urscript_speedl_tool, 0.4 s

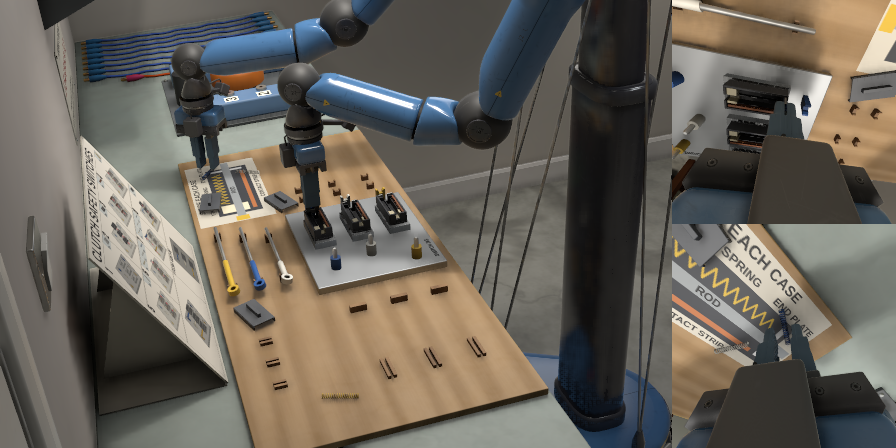R -346 847 1761, 0 100 0, -95 0 32, 20. L -113 808 1488, 0 100 -2, -26 2 97, 1. Base. Camera 890, -4 50 86, 100 8 0

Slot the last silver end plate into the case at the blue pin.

speedl(in_tool([0.000, 0.001, 0.001, 0.00, 0.00, 0.00]), a=5) # right
rq_move(201) # right
speedl(in_tool([0.002, 0.000, -0.015, -0.01, 0.02, 0.00]), a=5) # left
rq_move(254) # left
set_base([0.000, 0.000, 0.000])
